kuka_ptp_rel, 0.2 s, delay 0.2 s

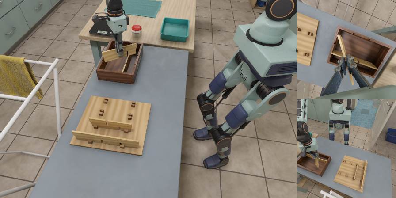R joints 33 62 42 66 -40 67 -8, 646 -128 133, -1 2 -100, 28 -96 -2, 5. Torso joints 411. Base. Camera 663 674 720, -13 -64 -76, -98 17 2

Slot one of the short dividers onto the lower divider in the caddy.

PTP_REL {A1 0.79, A2 -0.27, A3 -2.39, A4 -1.01, A5 2.46, A6 -0.39, A7 8.21}
GRIP(0.0)
